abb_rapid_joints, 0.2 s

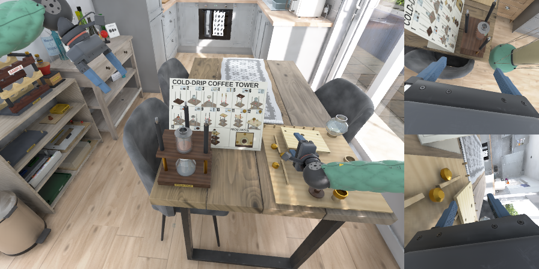R joints 83 75 -122 124 -25 -62 27, 706 -449 77, 96 -14 -24, 24 -4 97, 70. L joints 90 55 -76 105 118 -82 -49, 736 203 379, -10 -52 -85, -98 19 0, 110. Torso joints 645. Base. Camera 145 -9 652, 75 -7 -66, -9 -100 0
T_ROB_R: MoveAbsJ [83.0,74.8,-121.6,124.2,-25.3,-62.0,26.8], vmax, fine, tool0;
T_ROB_R: g_MoveTo 69.9;
T_ROB_L: MoveAbsJ [90.0,54.7,-76.1,104.9,117.8,-82.3,-49.1], vmax, fine, tool0;
T_ROB_L: g_MoveTo 110.0;
Set_torso [644.7];
Set_base [0.0,0.0,0.0];

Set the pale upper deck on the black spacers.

T_ROB_R: MoveAbsJ [81.8,73.6,-121.4,122.5,-26.1,-62.4,27.9], vmax, fine, tool0;
Set_base [-0.1,0.0,0.0];
